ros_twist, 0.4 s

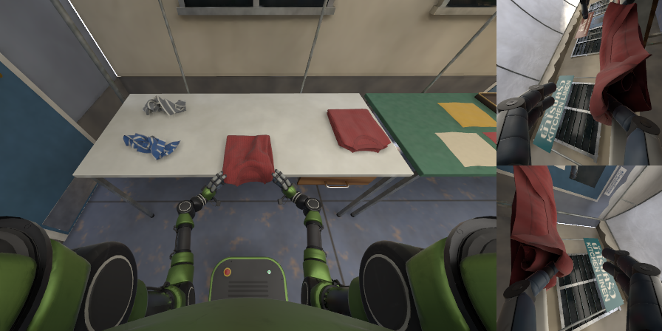R 534 -123 822, 56 70 44, -46 -18 87, 60, tips 0 -34 147, 12 42 148, -12 43 148. L 526 115 820, 57 -69 44, 46 -17 -87, 68, tips 0 42 147, 12 -42 148, -12 -45 147. Base. Head 0 55. Camera 102 0 1518, 57 0 -82, 0 -100 0

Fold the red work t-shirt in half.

right_twist: {linear: {x: -0.004, y: -0.001, z: 0.003}, angular: {x: -0.01, y: -0.01, z: 0.00}}
right_gripper: {position: 0.098}
right_thumb: {thumb_x: 0.000, thumb_y: -0.037, thumb_z: -0.010}
right_index: {index_x: 0.000, index_y: 0.005, index_z: -0.001}
right_middle: {middle_x: 0.000, middle_y: 0.005, middle_z: -0.001}
left_twist: {linear: {x: -0.003, y: 0.000, z: 0.002}, angular: {x: 0.00, y: 0.00, z: 0.00}}
left_gripper: {position: 0.091}
left_thumb: {thumb_x: 0.000, thumb_y: 0.016, thumb_z: -0.005}
left_index: {index_x: 0.000, index_y: 0.000, index_z: 0.000}
left_middle: {middle_x: 0.000, middle_y: 0.002, middle_z: 0.001}
cmd_vel: {linear: {x: 0.000, y: 0.000}, angular: {z: 0.000}}
head: {pan: 0.00, tilt: 0.00}
